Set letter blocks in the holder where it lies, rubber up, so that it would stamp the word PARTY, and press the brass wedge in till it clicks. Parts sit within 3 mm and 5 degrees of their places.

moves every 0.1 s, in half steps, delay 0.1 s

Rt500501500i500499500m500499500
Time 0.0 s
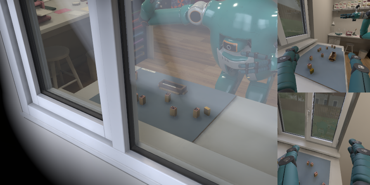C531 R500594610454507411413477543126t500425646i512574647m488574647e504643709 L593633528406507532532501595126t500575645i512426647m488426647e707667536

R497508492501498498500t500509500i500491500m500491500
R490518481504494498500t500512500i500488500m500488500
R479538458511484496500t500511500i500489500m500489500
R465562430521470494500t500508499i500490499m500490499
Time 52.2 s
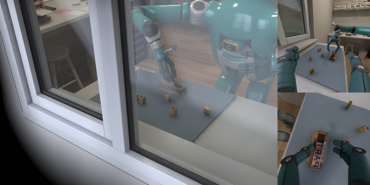C531 R528670574538586466459483410050t500466646i512532647m488533647e491625667 L594633528406507532532502595126t500575645i512426647m488426647e707667536

R402484454502528501500
R396498452502528501500
R395498451502528501500
R395498451500528503500
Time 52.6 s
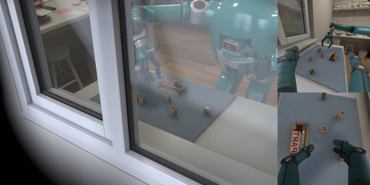C531 R506666564531586460442483420050t500466646i512532647m488533647e491624662 L593633528406507532532501595126t500575645i512426647m488426647e707667536

R402502454500526503500
R434514469499520502500
R466522484499510502500e502504489
R488516495
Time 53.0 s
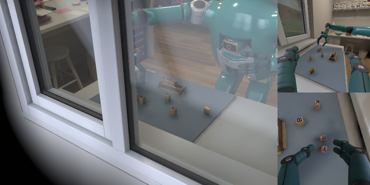C531 R489668555524586456430483430050t500466646i512532647m488533647e492626654 L593633528406507532532501595126t500575645i512426647m488426647e707667536

hold
hold
hold
R498512499
R498524499500498503500
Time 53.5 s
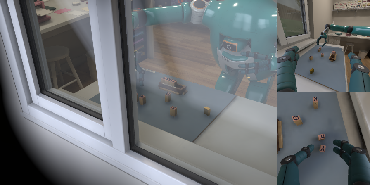C531 R488669555523586455430483431050t500466646i512532647m488533647e492626654 L593633528406507532532502595126t500575645i512426647m488426647e707667536

R498538499499496504500
R498544499497494503500
R499542502499494502500
R500530500499496502500
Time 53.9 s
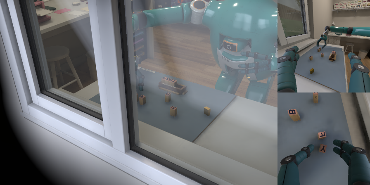C531 R488676555522587455432481429050t500466646i512532647m488533647e492629654 L593633528406507532532501595126t500575645i512426647m488426647e707667536

R500516500
hold
R500500500
hold
Rt500510500m500492500
Rt500519500m500486500
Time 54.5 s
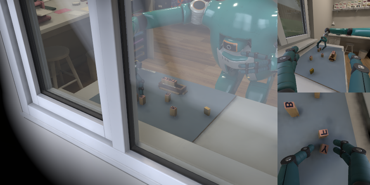C531 R488681555523586455434480428050t500466646i512532647m488533647e492631654 L593633528406507532532501595126t500575645i512426647m488426647e707667536

Rt500518500m500486500
Rm500486499
hold
hold
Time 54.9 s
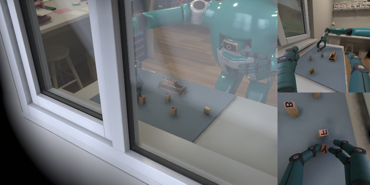C531 R488681555523586455434480428024t500484646i512532647m488518647e492631654 L593633528406507532532501595126t500575645i512426647m488426647e707667536

Rt500502499m500495499
Rt500503499m500493499
Rt500504498m500492499
Rt500505498m500491498
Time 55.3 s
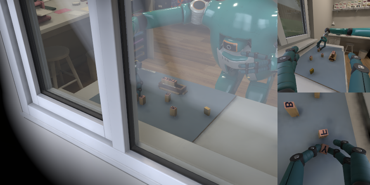C531 R488680555523586455434480428022t500485646i512532647m488514647e492631654 L593633528406507532532501595126t500575645i512426647m488426647e707667536

Rt500507497m500490497
Rm500490496
hold
hold
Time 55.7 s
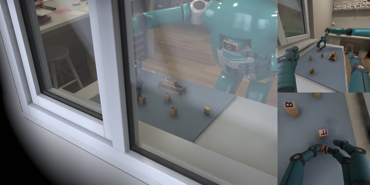C531 R488680555523586455434480428021t500485645i512532647m488514648e492631654 L593633528406507532532501595126t500575645i512426647m488426647e707667536

R499494502500496500500
R499488504500492500500
R499488513500486500500
R499494523500478500500
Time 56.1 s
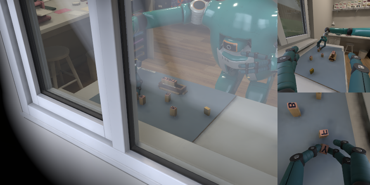C531 R488679555524586456437480425021t500485645i512532647m488513647e492631653 L593633528406507532532501595126t500575645i512426647m488426647e707667536

R499498528500474500500
R499500528500474500500
R498502527500474500500
R498504527500474500500
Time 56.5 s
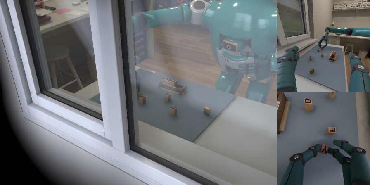C531 R488678561532586461452480415021t500485645i512532647m488513647e492631655 L593633528406507532532501595126t500575645i512426647m488426647e707667536

R500508518500480500500
R499512507502490501500
R500510500
R500506500500498500500
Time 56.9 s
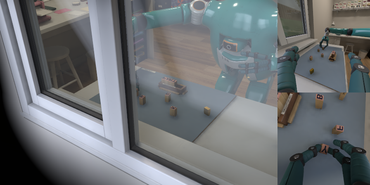C531 R487680565536587466462480410021t500485645i512532647m488513647e492632655 L593633528406507532532501595126t500575645i512426647m488426647e707667536

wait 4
Rt500501500m500500499
Rt500501500m500499500
Rt500499500i500501500m500501500
Rt500498500i500503500m500501500
Rt500497500i500504500m500502500
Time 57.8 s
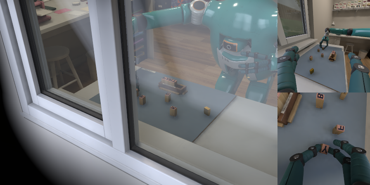C531 R487681565536587466463480409023t500484646i512533647m488515648e492632655 L593633528406507532532501595126t500575645i512426647m488426647e707667536

Rt500496500i500505500m500504500
Rt500484500i500511500m500517499
Rt500479500i500516500m500522499
Ri500511500m500517499
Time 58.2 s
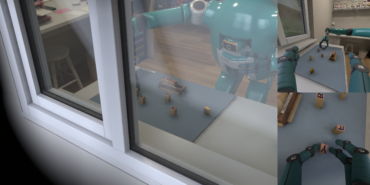C531 R487681565536587466463480409042t500474646i512541647m488525647e492632655 L593633528406507532532501595126t500575645i512426647m488426647e707667536

Ri500504500
Ri500497500
R500498500i500495500
R500496500i500493500
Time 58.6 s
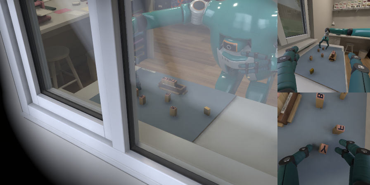C531 R487681565536587466463480409064t500461646i512547647m488538647e492632655 L593633528406507532532501595126t500575645i512426647m488426647e707667536

R500484500i500493500e499484502
R500470500500504500500i500494500
R502466501500522500500i500496500
R502472501500540500500
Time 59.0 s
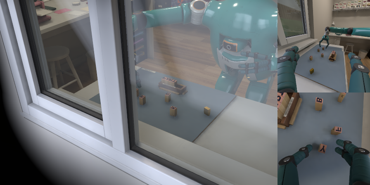C531 R487677565535587465460480411061t500461646i512540647m488538647e492630655 L593633528406507532532501595126t500575645i512426647m488426647e707667536

R502480501501550498500
R502486501500552497500
R502490501500554497500
R502490501501554498500
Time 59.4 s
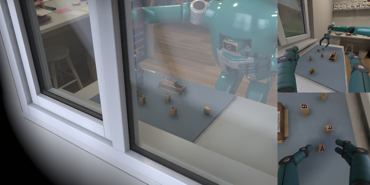C531 R487673565521587454431480431060t500461646i512539647m488538647e491626663 L593633528406507532532502595126t500575645i512426647m488426647e707667536

R503490500501554498500
R503492500498554499500
R503490500498554499500
R503490500500554497500e501478498
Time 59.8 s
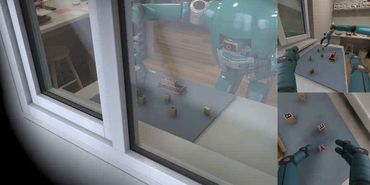C531 R487671565502586450409481464060t500461646i512539647m488538647e491622669 L593633528406507532532501595126t500575645i512426647m488426647e707667536

R503490500500554497500e501482490
R503490497500554497500
R501494498501556498500
R503488497500556500500
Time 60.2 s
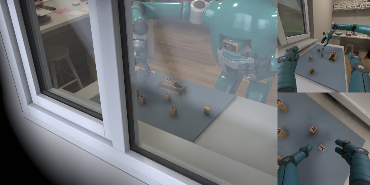C531 R487669565483586453402482502060t500461646i512539647m488538647e491620667 L593633528406507532532501595126t500575645i512426647m488426647e707667536

R503492497498554499500
R503492497498550499500
R500504497501536498500
R500514497501520498500
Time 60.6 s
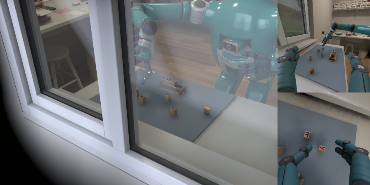C531 R487667564467586462409483538060t500461646i512539647m488538647e492620661 L593633528406507532532502595126t500575645i512426647m488426647e707667536

R500514500500508500500
hold
R502500501500500500500
R500500500
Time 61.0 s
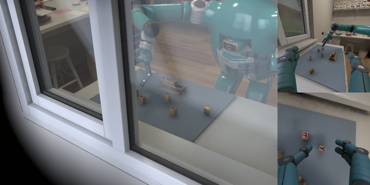C531 R487669564465586464412483544060t500461646i512539647m488538647e492621658 L593633528406507532532502595126t500575645i512426647m488426647e707667536

R500502500t500504500i500496500m500496500
R500512500t500512500i500488500m500488500
R500524500t500512500i500488500m500488500
R499538502t500512500i500488500m500488500
R499546502t500512500i500487500m500488500e500514500
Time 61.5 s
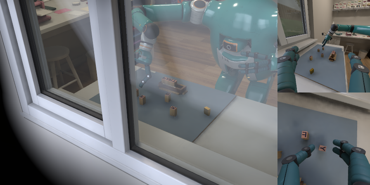C531 R487671564465587464412483544042t500470646i512530647m488529647e492622658 L593633528406507532532501595126t500575645i512426647m488426647e707667536

R500542500t500509498i500493499m500494499e500510500
R500530500t500503500i500497500m500497500
R500518500500502500500t500506498i500495498m500495498
Rt500515494i500488496m500488496
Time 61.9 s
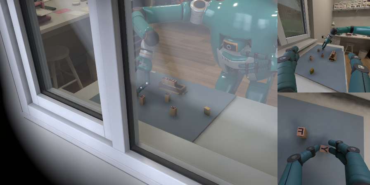C531 R487680564465587464412483544022t500481645i512520647m488520646e492625658 L593633528406507532532502595126t500575645i512426647m488426647e707667536

Rt500523489i500482493m500482493
Rt500518492i500487495m500483494
Rt500514494i500495498
Rt500510496i500501501m500485495
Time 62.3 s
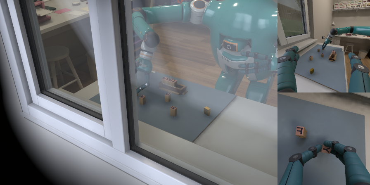C531 R487680564465587464412483544009t500487643i512507642m488520646e492625658 L593633528406507532532501595126t500575645i512426647m488426647e707667536

Rt500507498i500504502m500488496
Rt500502500i500506503m500491498
Rt500502500m500492498
R500498500t500501500m500493498
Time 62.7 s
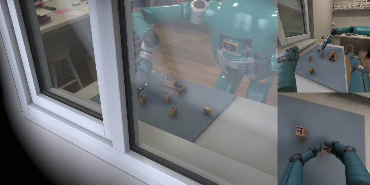C531 R487680564465587464412483544013t500486644i512510644m488520647e492625658 L593633528406507532532501595126t500575645i512426647m488426647e707667536

R500490500t500501500
R500480500t500499500i500502501m500495499
R500468500i500503501m500496499
R500460500
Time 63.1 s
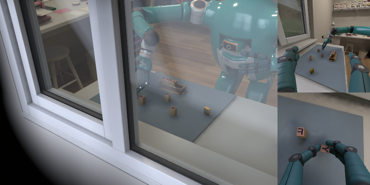C531 R487678564465586464412483544016t500483645i512513646m488519646e492624658 L593633528406507532532501595126t500575645i512426647m488426647e707667536

R502464501t500503499i500501500m500496499
R501472498
R500486500t500504499i500499499m500495499
R500496500
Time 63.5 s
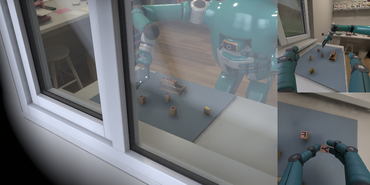C531 R487671564465586464412483544018t500482645i512515646m488519646e492622658 L593633528406507532532502595126t500575645i512426647m488426647e707667536

hold
hold
R500484500
R507468501500496500500
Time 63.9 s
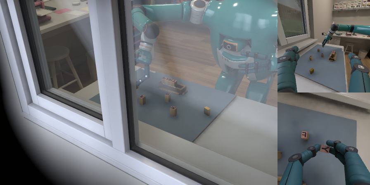C531 R487670564465587464412483544017t500483645i512514645m488519647e492622658 L593633528406507532532501595126t500575645i512426647m488426647e707667536

R530462505500480500500
R556468509500462500500t500502500m500496499
R565482511500450500500e499482531
R563494510500446500500i500501501
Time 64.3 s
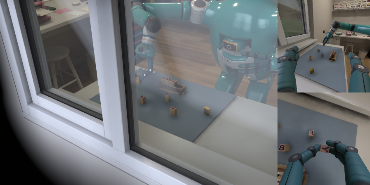C531 R493663565470586460407482531017t500483645i512514645m488519647e492619661 L593633528406507532532501595126t500575645i512426647m488426647e707667536

R560498510502444501500t500502499
R559498509502444501500i500501501m500497499
R559500509500446500500t500501499i500501500
R559500509500446500500m500498499
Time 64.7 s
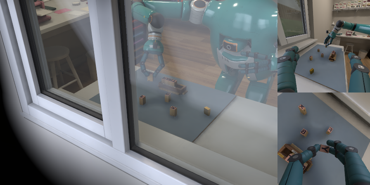C531 R507663567488587451402481491018t500482646i512515646m488519647e492617667 L593633528406507532532501595126t500575645i512426647m488426647e707667536

R557500507500446500500
R557500507500444500500t500503499m500497499
R557500507500444500500t500506498i500497499m500495498e498500499
R559500509500444500500t500507498i500496499m500493498e499500492
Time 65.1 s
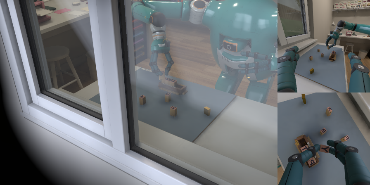C531 R519663569505587450411481458018t500482645i512516646m488519646e492618669 L593633528406507532532502595126t500575645i512426647m488426647e707667536

R559502509499446502500
R557508507499446502500
R549524505500446500500t500503499i500501500m500494499
R536540502500448500500t500502500m500495499
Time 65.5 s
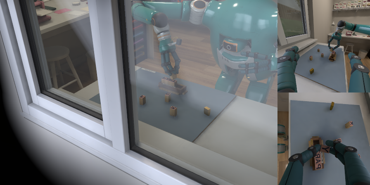C531 R533663571526587457439480423015t500484645i512513645m488519646e491619666 L593633528406507532532501595126t500575645i512426647m488426647e707667536

R520544501500460500500t500501500i500502501m500496499
R507538501500478500500t500501500i500502501
R500522500500492500500i500502501m500497499
Rt500501499
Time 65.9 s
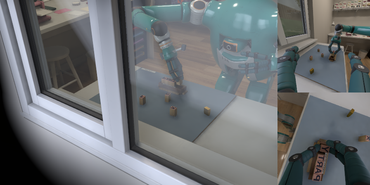C531 R539672572537587466464480409017t500483646i512514646m488519647e491625662 L593633528406507532532501595126t500575645i512426647m488426647e707667536

Ri500502500
hold
Rt500501500m500498500
R496502502503500500500t500503499i500499500m500496499
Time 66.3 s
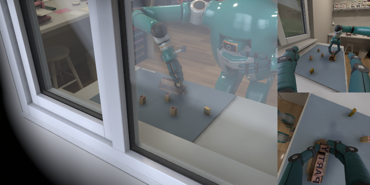C531 R539672572538586467465480409018t500482645i512516646m488519647e491625662 L593633528406507532532502595126t500575645i512426647m488426647e707667536

R493504502504502498500t500505498i500497499m500494498
R492504503504502498500
R492506503504502498500t500504499m500495499
R495506503
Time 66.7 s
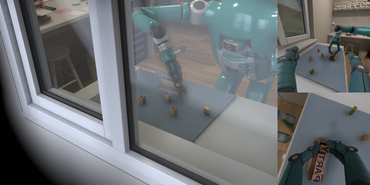C531 R538673572538587468464482409017t500483645i512515646m488518647e491626662 L593633528406507532532501595126t500575645i512426647m488426647e707667536

R497508500m500495498
R500512500t500503499m500495498
R500514500t500502500i500501501m500496499
R499514502t500501500
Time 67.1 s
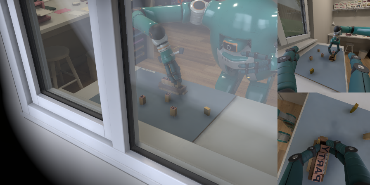C531 R537675573538587469463484408016t500483645i512514645m488519647e491626662 L593633528406507532532501595126t500575645i512426647m488426647e707667536

R497512500i500502501m500497499
R496510502
R496506502
R497504503t500501499m500498499
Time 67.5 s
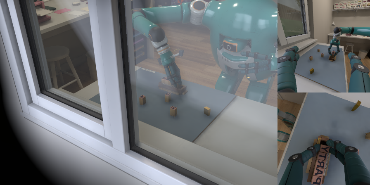C531 R536677573538587469463484408018t500482646i512515646m488518647e491627662 L593633528406507532532501595126t500575645i512426647m488426647e707667536

Ri500501500
hold
Rt500503500i500500499
Rt500503499i500499499m500497499 Lt500496500i500504500m500504500
Rt500501500i500499500m500499500 Lt500488500i500512500m500512500
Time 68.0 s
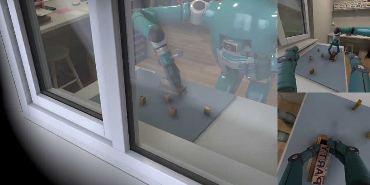C531 R536678573538587469463484408018t500482645i512516646m488519646e491627663 L593633528406507532532501595126t500575645i512426647m488426647e707667536

Rt500499500i500501501m500501500 Lt500488500i500512500m500512500
Rt500497500i500503501m500502500 Lt500490500i500511500m500511500
Rt500496500i500505501m500504500 Lt500493500i500511500m500511500
Rt500495500i500505500m500505500 Lt500495500i500511500m500511500
